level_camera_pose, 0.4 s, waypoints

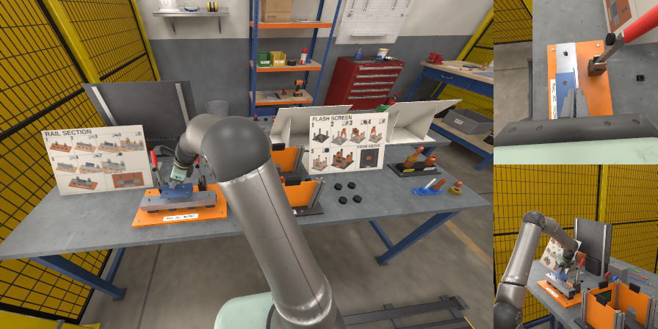R -294 520 460, -50 87 -6, -11 0 99, 2. Base. Camera 659, 0 67 75, 100 0 0
R427630365450587494489500599002 B500500500

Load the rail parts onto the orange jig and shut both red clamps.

R427636365451587494489501599000
